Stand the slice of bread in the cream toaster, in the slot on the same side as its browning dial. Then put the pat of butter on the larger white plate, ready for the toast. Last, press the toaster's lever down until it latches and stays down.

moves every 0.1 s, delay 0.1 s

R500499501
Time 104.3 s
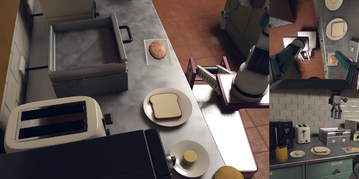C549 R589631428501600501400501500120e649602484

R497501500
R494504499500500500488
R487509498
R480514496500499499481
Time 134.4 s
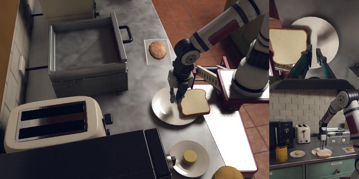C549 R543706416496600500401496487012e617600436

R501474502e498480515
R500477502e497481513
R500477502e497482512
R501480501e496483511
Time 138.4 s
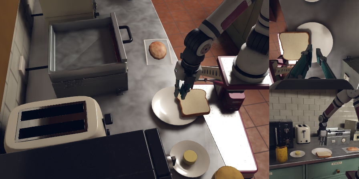C549 R546696414486599499401486494012e616587451

R524504492500511514506
R524505491500512514500
R525505490501512513510
R526505490502513513500
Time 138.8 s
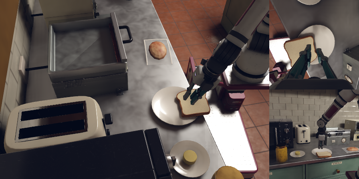C549 R556699410465594504407465509021e626584452

R526505491502514513504
R526502491502514513500
R525500491503514513504
R524500490504513512500
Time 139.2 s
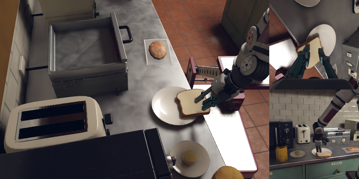C549 R568700405449585516419447525029e634585446

R523499491505513512507
R522500492506513512500
R520502493506512512500
R516506494507511512500
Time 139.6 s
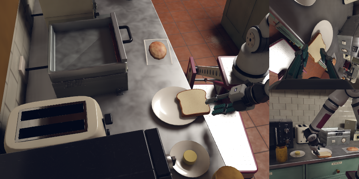C549 R577701401439572533437430534037e641590434

R512510496508510513500
R507514498509508513500
R503517500510506513500
R499517502510504514500
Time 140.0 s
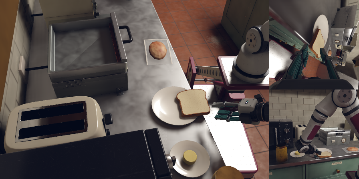C549 R582706399431553550457415531037e649600416

R498514502509501513500e512534467
R498509502507500509500e509525478
R498505502505500506500e507517486
hold
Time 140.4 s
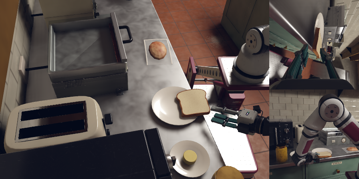C549 R581711399425534557473406521037e655615402

hold
R500499501500500500500
hold
hold
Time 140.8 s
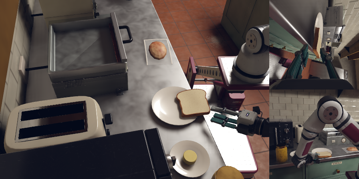C549 R581712400425532557474405520037e656617400

R496498503
R492498506
R489499509
R486499511
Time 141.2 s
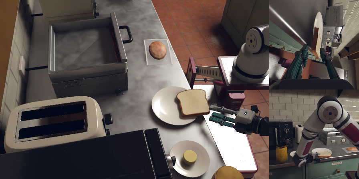C549 R579711401425532557474405520037e655617400

R485499511
R486499510
R489499509
R492499507
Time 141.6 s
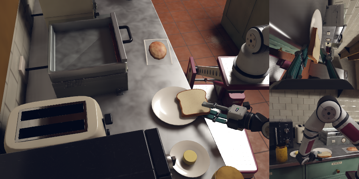C549 R572712406425532557474405520037e652616400

hold
hold
R500498500500499500472
hold
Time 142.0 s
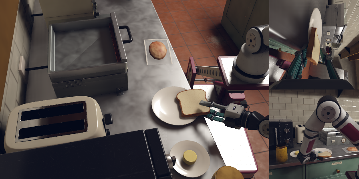C549 R571712407424532557474405519035e652616400

R500499501
hold
hold
hold
R499495500499500500500
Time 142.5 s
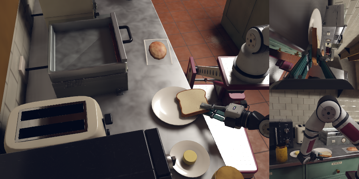C549 R571712407424532557474405519010e652616400

R498491500498500500500
R497486500496500501500
R495481499495500501500
R492475498493500501500
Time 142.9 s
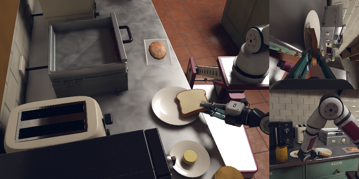C549 R570706406424535555475406524010e652611405

R490471498492500502500
R485467497490500502500
R480464494489499502500
R475464493489499502500
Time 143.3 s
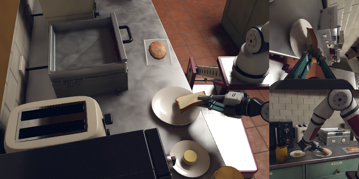C549 R564693405423541549477410538010e649600416

R471464492488499503500
R467466492488499503500
R463466491488499503500
R461467490487499503500
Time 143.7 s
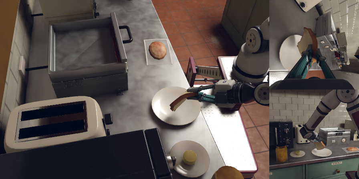C549 R552680401421546541479417552010e644595425

R462467489487499502500
R461466489488499502500
R461467490488499503500
R461467490487499503500
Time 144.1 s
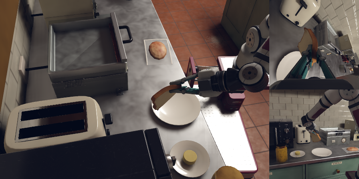C549 R534666397419550532481428566010e638591431

R460466489487499503500
R460466489487499503500
R461467489487499503500
R460468489487499502500
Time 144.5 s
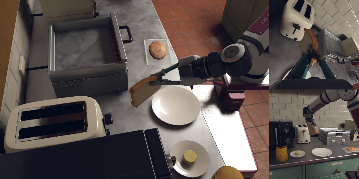C549 R514650392417552520483443580010e630591432

R460471488486499502500
R459474488486499503500
R456477488486499503500
R455482487485498503500
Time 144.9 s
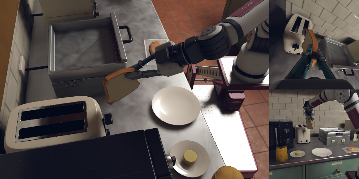C549 R496638386415552508484460590010e619594430

R453485487484498503500
R453489487484499503500
R452492486485499503500
R453495487486499503500
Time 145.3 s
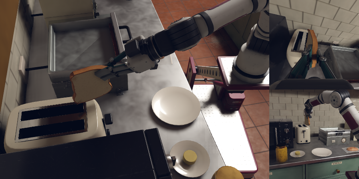C549 R475633381413549496484481597010e604601427

R455496488487499503500
R460497489489499502500
R465498490491499502500
R472500492494499501500
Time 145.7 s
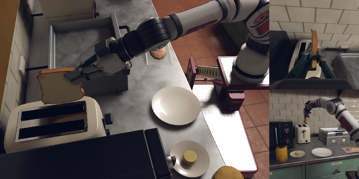C549 R456632376412545488484496599010e587612426

R479501494496499501500
R486500496
R492499498
R497499499499500500500
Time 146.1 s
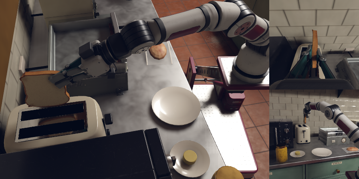C549 R449633374411544485483499599010e578620426

hold
hold
R502497501
hold
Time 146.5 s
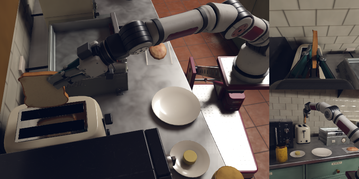C549 R449633374412544485483500599010e578621426

hold
hold
R501498501
hold
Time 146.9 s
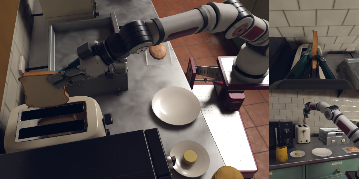C549 R449633374412544485483500599010e578621426

R500500499
R500502498
R499505497
R499508497500500499500
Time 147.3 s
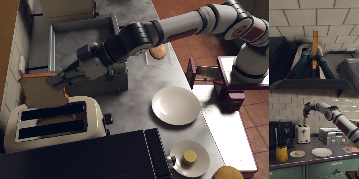C549 R448634373412544485483500599010e577622425

R499512498500500498500
R499515500500500498500
R499516500501500497500
R499518500501500497500
